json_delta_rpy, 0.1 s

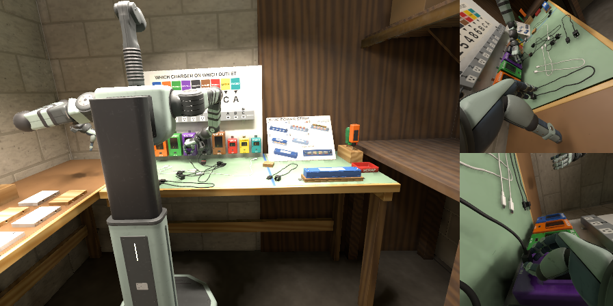R 573 -61 76, 47 23 -85, -1 97 26, 14, tips 14 26 104, 21 54 105, 4 53 105, -9 36 47. L 332 381 174, 1 -1 -100, -43 90 -1, 81, tips 13 10 103, 18 -89 104, 3 -90 105, -11 -90 102. Base. Camera -905 -417 447, 97 6 -25, 5 -100 -5

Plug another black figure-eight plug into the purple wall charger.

{"right": {"position": {"x": 0.6, "y": 0.3, "z": -0.3}, "grip": 0.00}}
